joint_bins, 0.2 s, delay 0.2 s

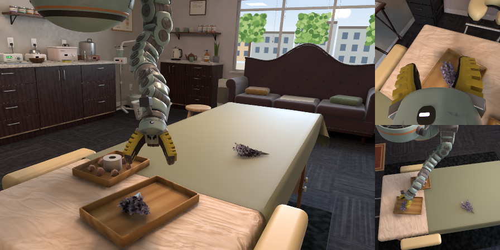R joints 59 3 22 14 9 -10 -133, 159 -480 151, -19 -78 -60, -97 24 0, 69. Torso joints 697. Camera 70 -1108 405, 26 93 -26, 96 -26 4

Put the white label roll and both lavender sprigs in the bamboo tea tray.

114 127 126 129 136 131 112 240 128
